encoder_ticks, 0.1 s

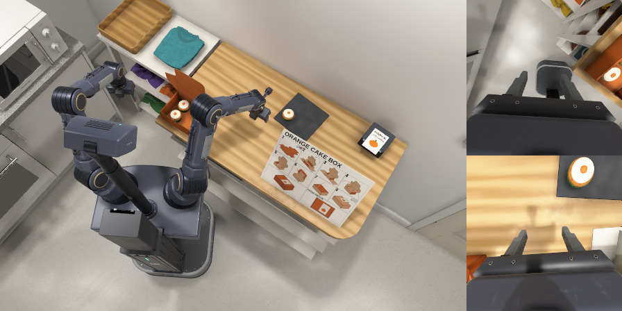R joints -14 30 -58 100 19 37 -19, 444 -461 114, 21 -12 -97, -50 -86 0, 70. L joints -28 34 -25 96 -8 56 11, 481 165 137, 0 0 -100, 0 -100 0, 66. Torso joints 571. Base. Camera -402 -407 1671, 38 3 -93, 7 -100 0
1893,2391,1384,3186,2259,2472,1830,70,1730,2431,1764,3135,1962,2684,2172,66,571,0,0,2048

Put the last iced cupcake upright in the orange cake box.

2061,2450,1460,3022,2301,2544,1768,70,1730,2431,1764,3134,1962,2685,2172,66,571,0,0,2048
